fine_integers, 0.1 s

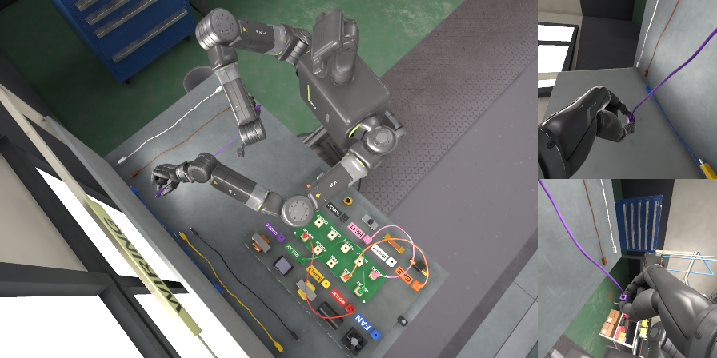R 286 -146 152, -68 -25 -68, 35 -94 0, 2, tips 15 35 124, 16 58 125, 7 45 64, -10 41 57, -22 42 52. L 710 -47 152, 71 18 -68, -25 97 0, 1, tips 15 -36 124, 17 -58 125, 6 -45 63, -10 -42 56, -22 -42 51. Base. Camera 566 421 1169, -17 -29 -94, -85 53 -1
28575,-14562,15244,27175,4890,-11758,156,1534,3484,12397,1576,5814,12543,669,4467,6395,-961,4124,5742,-2172,4161,5185,70950,-4731,15239,-2885,23055,1264,96,1522,-3555,12375,1659,-5786,12549,639,-4515,6268,-969,-4153,5635,-2197,-4158,5133,0,0,0

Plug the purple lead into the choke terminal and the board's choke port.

29381,-10962,19084,26841,7846,-9673,0,1634,4284,12197,1709,4917,12238,669,4510,6243,-1063,4205,5661,-2172,4161,5085,67797,-1235,19039,-3796,24262,1362,49,1776,-5140,11789,1877,-4092,11850,638,-4516,6248,-1070,-4340,5547,-2166,-4162,5119,-7,10,-5
